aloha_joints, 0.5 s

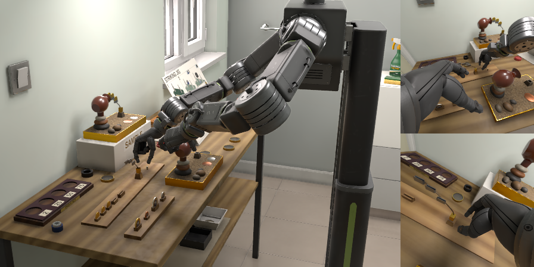R joints 45 9 -72 68 17 -49 77, 573 53 62, 0 33 -94, 100 -6 -2, 14, tips 13 20 105, 13 58 106, 5 37 62, -8 34 56, -18 33 50. L joints 29 71 -66 126 25 -29 88, 416 172 167, 0 -57 -82, -100 -1 0, 75, tips 13 5 105, 20 -82 106, 6 -83 105, -8 -34 55, -18 -33 50. Torso joints 868. Base. Camera 52 1551 721, 20 -92 -34, -98 -21 0
[0.514, 1.247, -1.155, 2.190, 0.438, -0.504, 1.542, 0.93, 0.013, 0.005, 0.105, 0.020, -0.082, 0.106, 0.006, -0.083, 0.105, -0.008, -0.034, 0.055, -0.018, -0.033, 0.050, 0.778, 0.164, -1.251, 1.182, 0.298, -0.857, 1.353, 0.18, 0.013, 0.020, 0.105, 0.013, 0.058, 0.106, 0.005, 0.037, 0.062, -0.008, 0.034, 0.056, -0.018, 0.033, 0.050, 0.868, 0.000, 0.000, 0.000]

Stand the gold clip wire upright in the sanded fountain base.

[0.512, 1.245, -1.152, 2.190, 0.433, -0.504, 1.546, 0.92, 0.013, 0.004, 0.105, 0.020, -0.083, 0.105, 0.006, -0.083, 0.105, -0.008, -0.034, 0.055, -0.017, -0.033, 0.050, 0.785, 0.017, -1.260, 0.978, 0.223, -0.807, 1.385, 0.18, 0.013, 0.020, 0.105, 0.012, 0.059, 0.106, 0.005, 0.037, 0.063, -0.008, 0.034, 0.056, -0.018, 0.033, 0.051, 0.868, 0.000, 0.000, 0.000]
